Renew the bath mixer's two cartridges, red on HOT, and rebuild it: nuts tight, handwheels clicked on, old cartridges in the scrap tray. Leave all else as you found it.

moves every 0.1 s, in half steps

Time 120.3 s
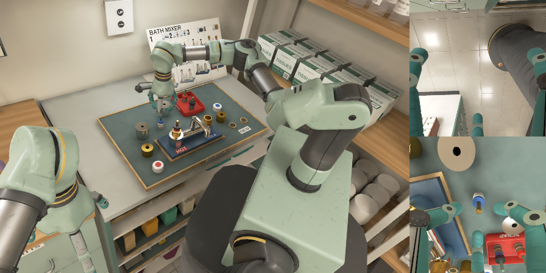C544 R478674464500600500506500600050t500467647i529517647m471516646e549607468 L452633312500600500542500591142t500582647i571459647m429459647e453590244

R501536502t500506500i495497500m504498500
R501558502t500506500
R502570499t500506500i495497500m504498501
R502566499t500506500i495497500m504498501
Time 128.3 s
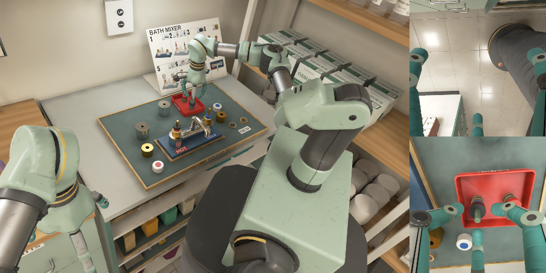C544 R509680497500600500502500600042t500470647i525515647m475514647e575611473 L452633312500600500542500591142t500582647i571459647m429459647e453590244

R501542497m504497500
R501526497t500505500i495497500m505497500
Rt500505500i495497500m505498500
Rt500505500i495497500m505498500
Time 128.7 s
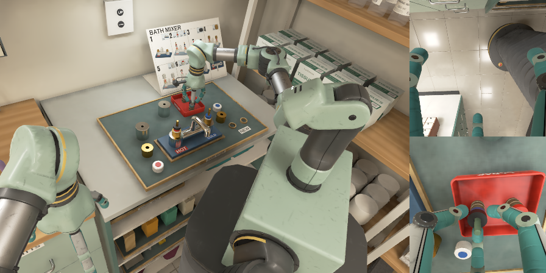C544 R509685497500600500502500600029t500477647i519511647m480512647e574613473 L452633312500600500542500591142t500582647i571459647m429459647e453590244

Rt500505500i495497500m505497500
Rt500505500i495497500m505497500
Rt500501499i498499499m502499499
Rt500509496i488493494m511493494
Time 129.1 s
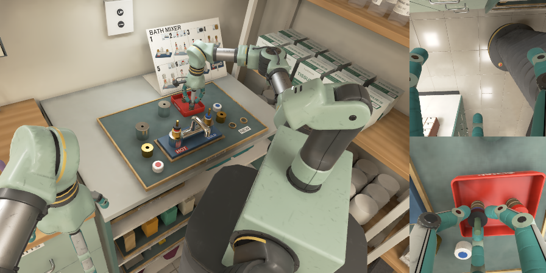C544 R509685497500600500502500600025t500479647i517510647m482511647e574613473 L452633312500600500542500591142t500582647i571459647m429459647e453590244

Rt500517491i479488486m521488486
Rt500522489i473484482m527485482
R503494498t500521489i474485483
R503478498i475485483m525486484
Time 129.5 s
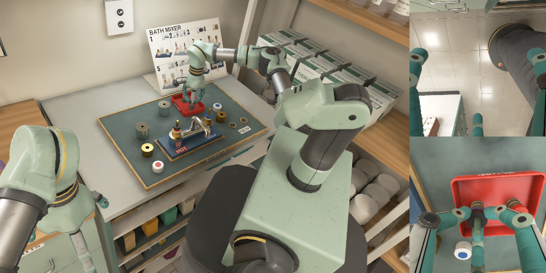C544 R509685497500600500502500600022t500481646i516509646m484510646e574613473 L452633312500600500542500591142t500582647i571459647m429459647e453590244

R503456496
R501430497
R504408491
R516390463500498500500
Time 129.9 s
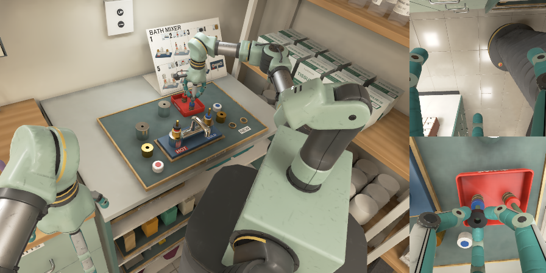C544 R509676497500600500502500600022t500481646i516509646m484510646e575610473 L452633312500600500542500591142t500582647i571459647m429459647e453590244

R531380428500496500500
R548386389500494500500
R562402360500492500500
R570432342500492500500
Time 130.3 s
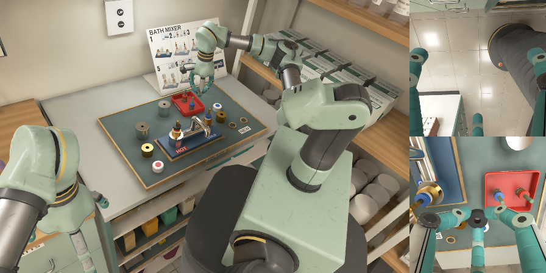C544 R516659481500600501498499600022t500481646i516509646m484510646e584605472 L452633312500600500542500591142t500582647i571459647m429459647e453590244

R570462342500490500500
R559498371
R541522409
R524526448
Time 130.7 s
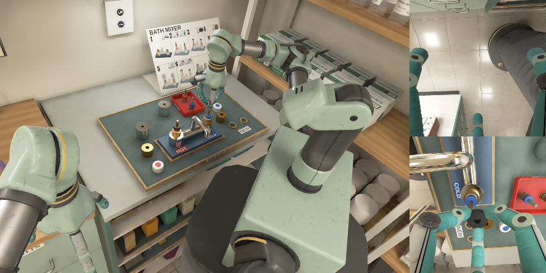C544 R523658464499600501495499600022t500481646i516509646m484510646e593607471 L452633312500600500542500591142t500582647i571459647m429459647e453590244

hold
hold
hold
R503500496
hold
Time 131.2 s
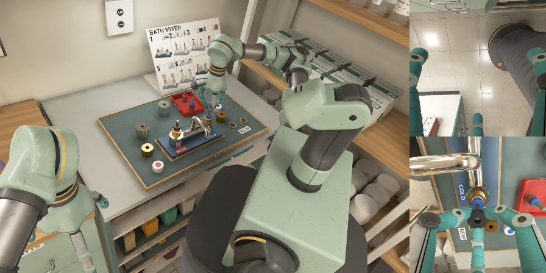C544 R525660461500600500495500600022t500481646i516509646m484510646e594608471 L452633312500600500542500591142t500582647i571459647m429459647e453590244

hold
R502498499499498498500
R502500499
R502504499
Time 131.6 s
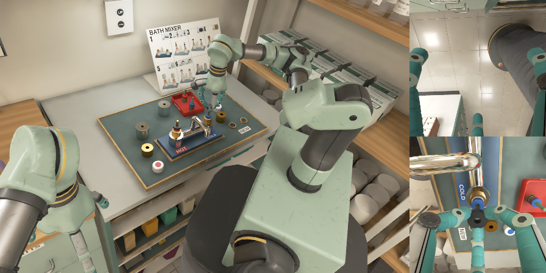C544 R525660461500600500494500600022t500481646i516509646m484510646e594608471 L452633312500600500542500591142t500582647i571459647m429459647e453590244

R502508499
R501510497
R501512497
R501512497
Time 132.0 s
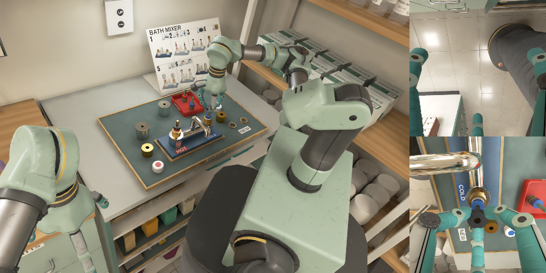C544 R525662461501600500494500600022t500481646i516509646m484510646e594609471 L452633312500600500542500591142t500582647i571459647m429459647e453590244

R502514499
R503514498
R503514498
R501512497
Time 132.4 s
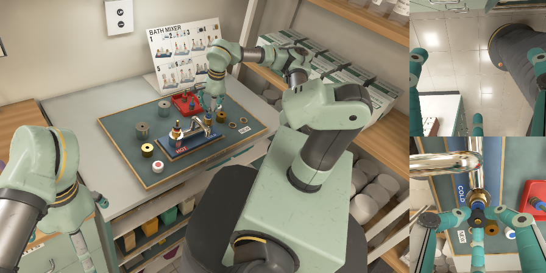C544 R525665461501600500494500600022t500481646i516509646m484510646e594609471 L452633312500600500542500591142t500582647i571459647m429459647e453590244

R501512497
R501512497
R502514499
R502514499
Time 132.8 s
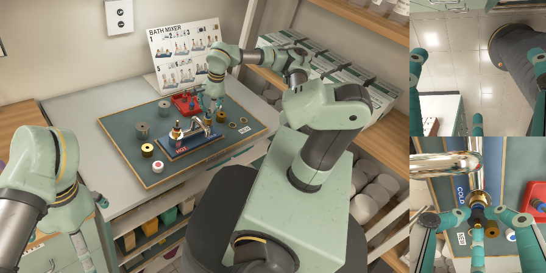C544 R525667461501600500494500600022t500481646i516509646m484510646e594610471 L452633312500600500542500591142t500582647i571459647m429459647e453590244

R502514499
R502512499
R503512496i474486483
hold
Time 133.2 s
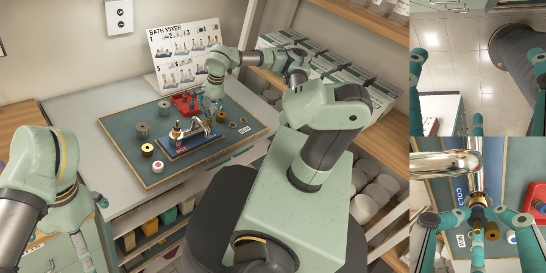C544 R525669461501600500494500600022t500481646i516509646m484510646e594611471 L452633312500600500542500591142t500582647i571459647m429459647e453590244

hold
R502500499
R502500499
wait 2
R502500499500502500500t500510495i486492493m513492493
R502500499500504500500t500499500i499500500m501500500
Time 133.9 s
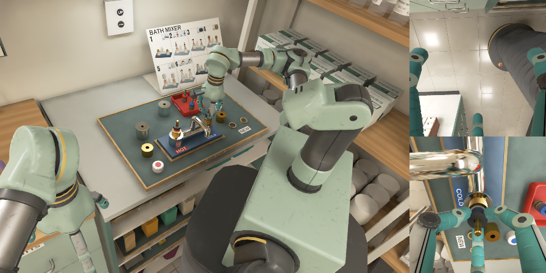C544 R525670461500600500494500600022t500481646i516510646m483510646e595611471 L452633312500600500542500591142t500582647i571459647m429459647e453590244

Rt500499500i501501500m499501500
R502496499t500498500i502501500m498501500
R502472499500500500500t500497500i503502500m497502500
R503444501500498500500t500492500i508504500m493504500
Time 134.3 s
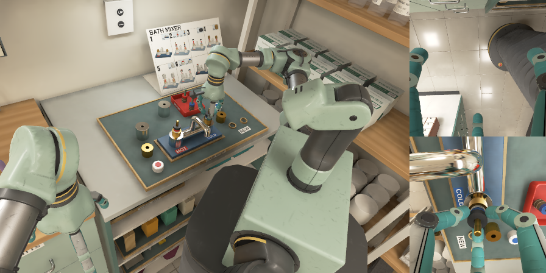C544 R525670461501600500495500600028t500478646i518511646m481511646e595611471 L452633312500600500542500591142t500582647i571459647m429459647e453590244

R512428514t500484500i515508500m486508500
R529434532t500484500i515508500m486508500
R553478567
R574530596
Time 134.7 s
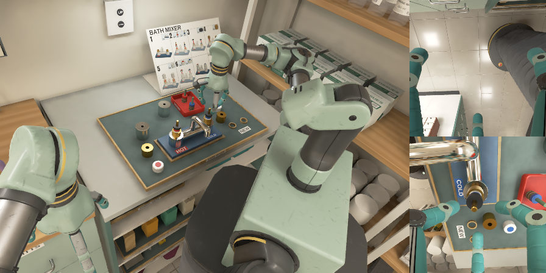C544 R528661465500600500494500600060t500461646i533519647m467519646e598610470 L452633312500600500542500591142t500582647i571459647m429459647e453590244

R586584610
R585614608
R569616583
R546598554
